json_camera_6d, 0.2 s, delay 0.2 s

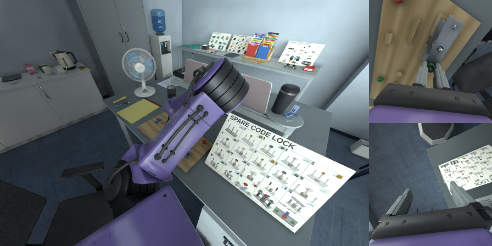R 433 117 117, 0 74 67, -56 -55 62, 94. L -47 82 717, 0 75 66, -47 58 -66, 19. Base. Head 56 42. Camera 627, 0 -74 -67
{"right": {"position": [0.433, 0.117, 0.117], "rotation": [-0.830, 0.373, -0.415, -0.558, -0.554, 0.618], "gripper": 0.094}, "left": {"position": [-0.047, 0.082, 0.717], "rotation": [0.882, 0.316, -0.350, -0.471, 0.585, -0.660], "gripper": 0.019}, "base": [0.000, 0.000, 0.000], "head": [0.978, 0.731]}

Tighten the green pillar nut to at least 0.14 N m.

{"right": {"position": [0.433, 0.117, 0.118], "rotation": [-0.830, 0.373, -0.415, -0.558, -0.554, 0.618], "gripper": 0.094}, "left": {"position": [-0.047, 0.082, 0.717], "rotation": [0.255, 0.645, -0.720, -0.967, 0.168, -0.193], "gripper": 0.000}, "base": [0.000, 0.000, -0.001], "head": [0.978, 0.731]}
